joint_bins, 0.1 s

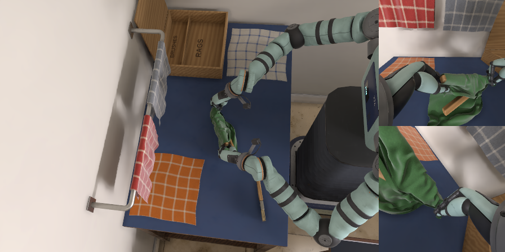R joints 59 27 -48 85 54 -87 74, 588 -51 65, -1 0 -100, 98 17 -1, 0, tips 10 38 105, 18 36 103, 5 48 109. L joints 31 40 -27 108 48 -58 94, 552 122 108, 19 -72 -67, -97 -25 0, 0, tips 13 -32 106, 18 -43 106, 4 -39 106. Torso joints 236. Base. Camera 519 560 1364, 13 -37 -92, -99 -12 -9

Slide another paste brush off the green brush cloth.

128 128 128 128 128 128 128 0 128 128 128 128 128 128 128 128 128 126 126 127 128 125 129 128 0 128 128 128 128 128 128 128 128 128 128 128 128 128
